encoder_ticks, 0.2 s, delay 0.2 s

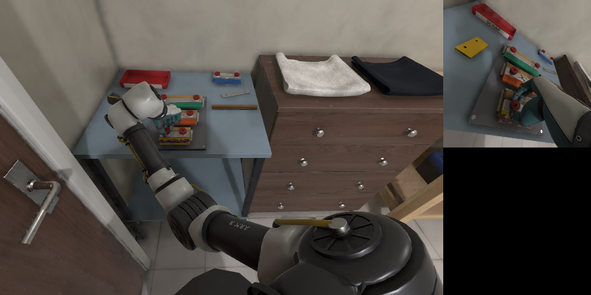R joints 44 -6 77 -33 -92 44, 611 -263 56, 0 0 -100, 64 -77 -1, 18, tips 15 30 124, 24 63 125, 6 63 125, -10 41 57, -21 41 52. Torso joints 307. Base. Head -39 44. Camera 86 -54 556, 51 -45 -73, -63 -77 4
2546,1979,2928,1668,997,2551,18,15,30,124,24,63,125,6,63,125,-10,41,57,-21,41,52,307,0,0,2048,1599,2551

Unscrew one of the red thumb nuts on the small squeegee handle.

2501,2108,3076,2108,1029,2045,3,17,51,117,22,54,122,5,55,121,-11,42,56,-21,41,52,307,0,0,2048,1601,2551
